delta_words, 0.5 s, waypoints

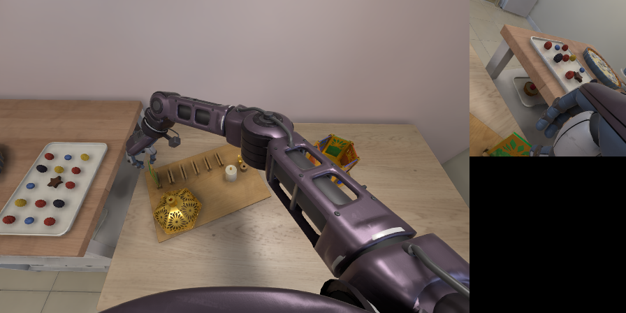R -258 498 315, -8 100 -4, -92 -9 -38, 15, tips 13 25 104, 20 53 105, 6 53 105, -8 34 55, -18 33 50. Base. Head 0 56. Camera 631, 0 83 56, 100 0 0

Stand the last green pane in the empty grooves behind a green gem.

R left 1 down 26 away 1 ccw 1 tipright 1t500499500i500500500m500500500l500500500 B500500500
